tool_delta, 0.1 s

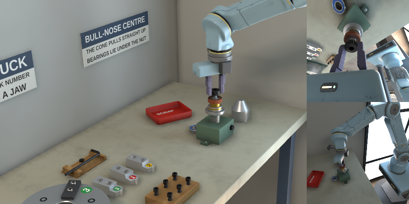R 168 525 1308, 0 100 0, 94 0 35, 28. Camera 680, -2 39 92, 100 5 0

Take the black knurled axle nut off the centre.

R501498490500500501472
